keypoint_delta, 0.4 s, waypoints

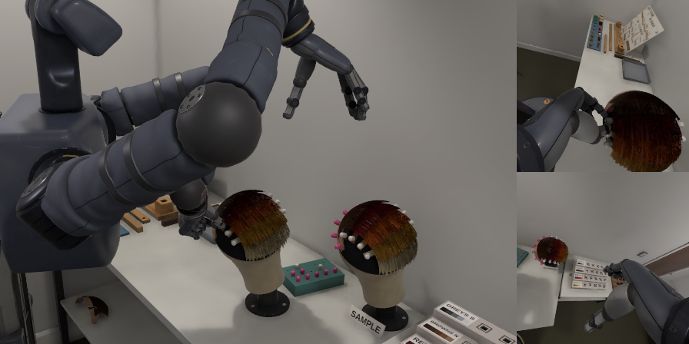R 115 231 897, 0 100 0, 98 0 21, 96, tips 15 -12 123, 21 106 124, 4 106 125, -13 107 122, -28 104 102. L -80 580 1155, 63 63 45, 75 -36 -55, 4, tips 14 -34 123, 17 -61 126, 7 -45 63, -11 -43 56, -22 -42 51. Base. Camera 849, 1 36 93, 100 -3 0

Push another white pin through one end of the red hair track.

R500500500 L495469480497506499488514495t500501501i499499500m500501507r500502505l501501504 B500500500
